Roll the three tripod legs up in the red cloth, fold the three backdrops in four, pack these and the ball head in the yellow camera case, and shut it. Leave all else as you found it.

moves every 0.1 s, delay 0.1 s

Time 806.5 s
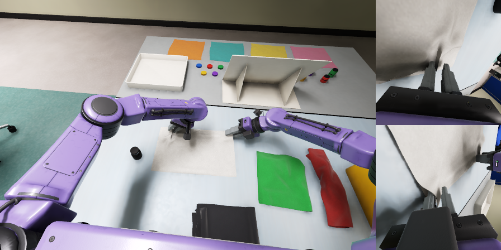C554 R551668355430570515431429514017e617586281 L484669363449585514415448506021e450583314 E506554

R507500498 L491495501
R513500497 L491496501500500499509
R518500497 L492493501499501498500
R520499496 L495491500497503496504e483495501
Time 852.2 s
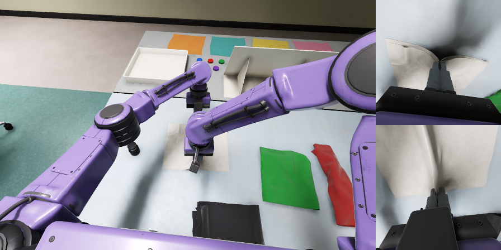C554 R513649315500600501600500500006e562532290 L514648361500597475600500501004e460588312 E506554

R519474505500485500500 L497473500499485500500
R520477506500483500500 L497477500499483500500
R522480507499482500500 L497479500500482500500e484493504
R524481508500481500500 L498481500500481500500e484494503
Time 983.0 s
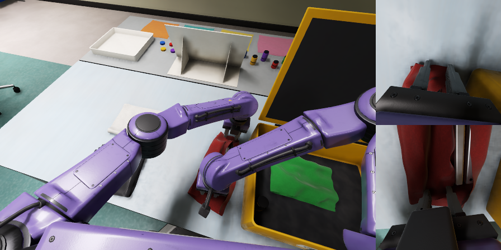C554 R523659287500600500598500480035e593559295 L552660347502600505596500472036e480588303 E506554

hold
hold
hold
hold
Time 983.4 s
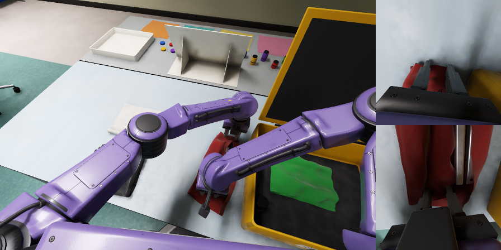C554 R523660287500600500598500480035e593559296 L552660348502600505596500472036e480588304 E506554

hold
R500500500 L500501500
R500501500 L500502500
R500502500 L500503500
L500503500
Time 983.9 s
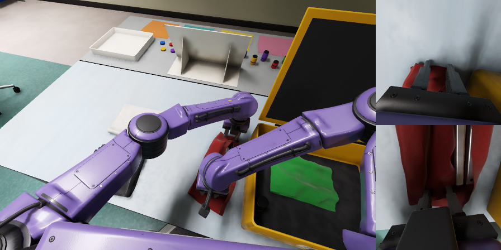C554 R523660287500600500598500480035e593559296 L552660348502600505596500472036e480588303 E506554

R500502500
R500502500500500500496 L500503500500500500496
R500503500
R500503500500500500497 L500503500500500500496
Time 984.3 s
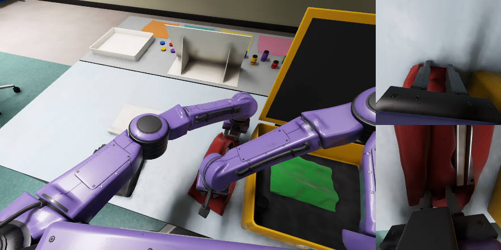C554 R523660287500600500598500480031e593560296 L552661348502600505596500472036e480588303 E506554

R500503500500500500490
hold
R500502500500500500510 L501502500500500499497
hold
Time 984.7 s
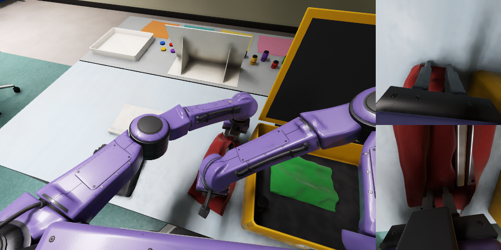C554 R523661287500600500598500480021e593560296 L552661348501600505596500472032e481588303 E506554

hold
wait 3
L500502500500500500503
hold
hold
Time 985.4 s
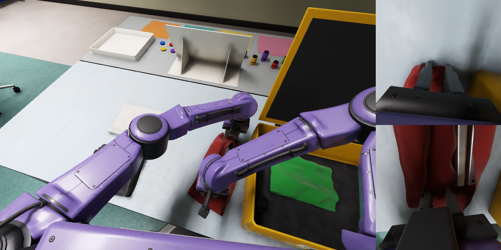C554 R523661287500600500598500480031e593560296 L552661348501600505596500472029e481588303 E506554

R500502500 L500502500500500499497
hold
hold
hold
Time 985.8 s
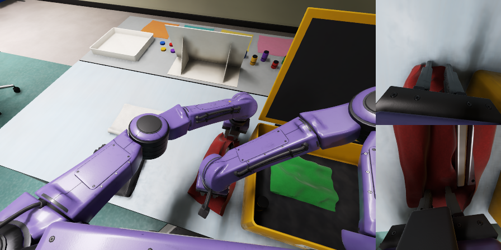C554 R523661287500600500598500480031e592560296 L552661348502600505596500472029e480588303 E506554

hold
hold
R501501500 L501502500500500500503
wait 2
R500502500 L500502500500500500497
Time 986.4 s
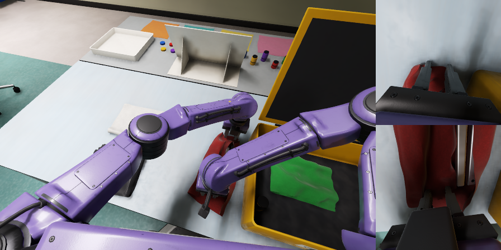C554 R523661287500600500598500480031e593560296 L552661348501600505596500472032e480588303 E506554

hold
hold
L501503500
hold
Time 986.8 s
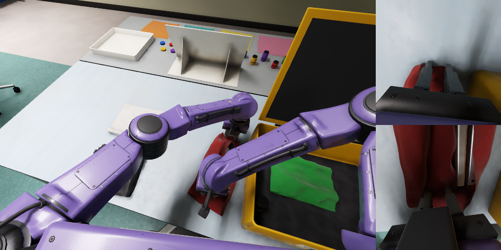C554 R523661287500600500598500480031e592560296 L552661348501600505596500472029e481588303 E506554

L501502500
hold
L501502500499500499503
hold
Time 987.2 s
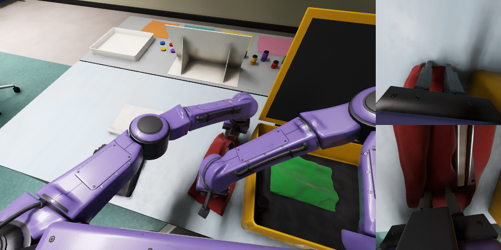C554 R523661287500600500598500480031e592560296 L552661348501600505596501472030e481588303 E506554

L500503500500500499497
hold
L500502500
hold
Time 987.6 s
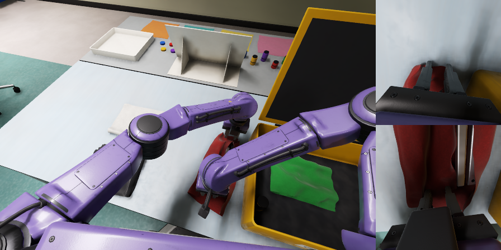C554 R523661287500600500598500480031e592560296 L552661348502600505596500472029e480588303 E506554

hold
hold
L500502500500499500503
hold
L500502500500500500497
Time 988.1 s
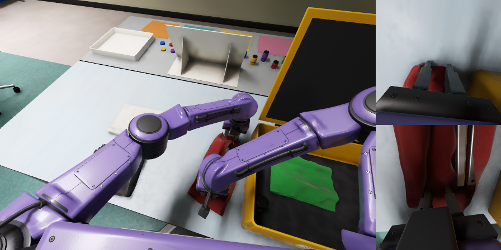C554 R523661287500600500598500480031e592560296 L552661348501600505596500472032e480588303 E506554

hold
hold
R501501500
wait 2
R500502500 L501502500499500499503
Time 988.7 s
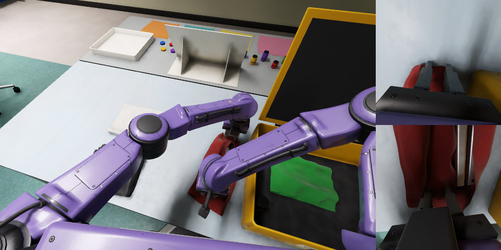C554 R523661287500600500598500480031e593560296 L552661348501600506596500472029e480588303 E506554

hold
hold
L500502500500500500497
R500502500500500500495 L500503500500499500494
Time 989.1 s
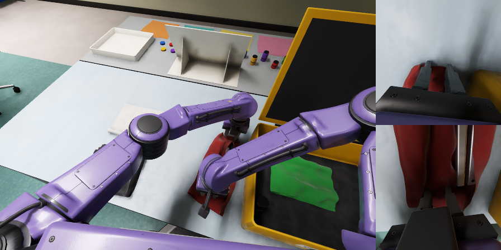C554 R523661287500600500598500480031e592560296 L552661348502600505596500472032e481588303 E506554

hold
L501502500
R500502501500500501497
hold
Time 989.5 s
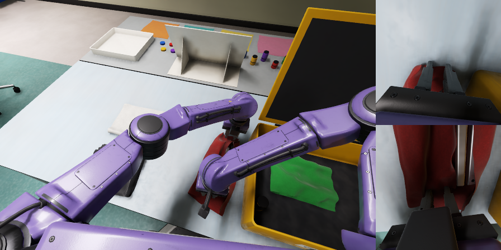C554 R523661287500600500598500480026e592560297 L552661348501600505596500473026e481588303 E506554

hold
hold
R500501500500500500500
hold
R500502500500500500503
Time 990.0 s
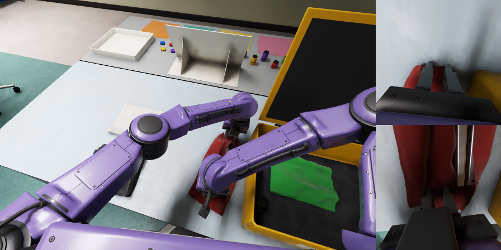C554 R523661287500600500598500480023e593560296 L552661348501600505596500473026e481588303 E506554

hold
hold
R501502501500500500497
hold
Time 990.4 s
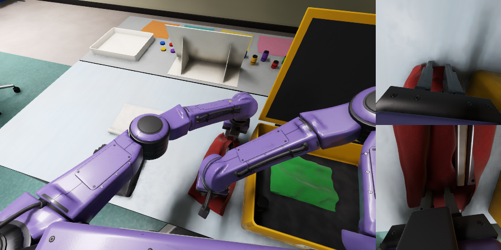C554 R523661287500600500598500480026e592560296 L552661348501600505596500473026e481588303 E506554

L500503500
R500501501
L500502500
hold
R500502501500500500503
hold
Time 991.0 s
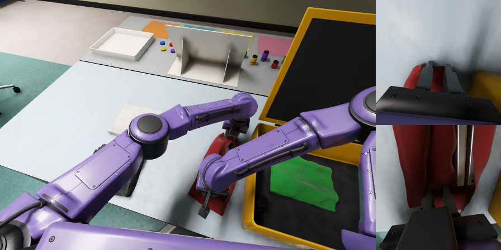C554 R523661287500600500598500480023e592560296 L552661348501600505596500473026e481588303 E506554

L501503500
R500502500500500501497
L501502500
R501501500
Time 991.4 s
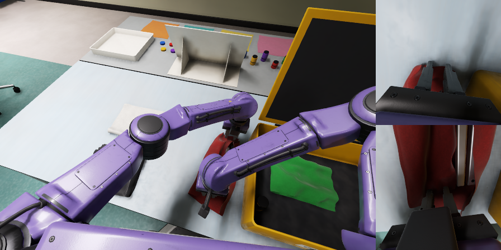C554 R523661287500600500598500480024e592560297 L552661348501600505596500473026e481588303 E506554

R501501500500500500500
R500502500
hold
R500502500500500500503
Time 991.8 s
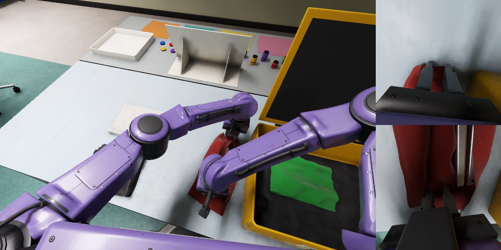C554 R523661287500600500598500480023e593560296 L552661348501600505596500473026e481588303 E506554

L500503500
R500501501
L500502500
hold
R500502500
hold
R500501500500500500497
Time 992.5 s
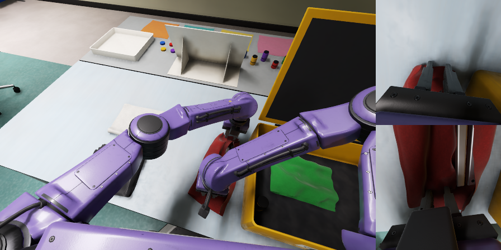C554 R523661287500600500598500480026e592560296 L552661348501600505596500473026e481588303 E506554

R501501500500500500490 L501503500
hold
R500502501500500501509 L501502500
hold
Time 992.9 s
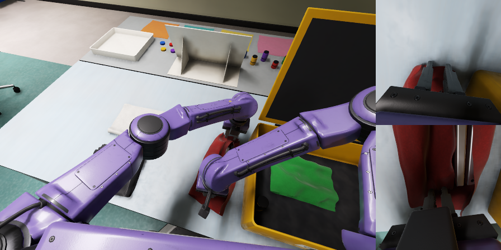C554 R523661287500600500598500480016e592560296 L552661348501600505596500473026e481588303 E506554

hold
R500501501500500500500
L500503500
hold
